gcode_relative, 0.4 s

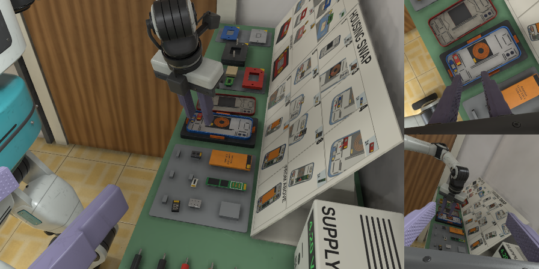R 402 -205 303, 24 97 -7, 93 -21 29, 128. L 443 214 65, 10 28 -95, 94 -33 0, 35. Camera 564 -354 533, -15 73 -67, 98 20 0

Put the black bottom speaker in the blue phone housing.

T2 G91 G1 X1.1 Y-54.0 Z3.8 A0.0 B-0.4 C-17.2 S35.2
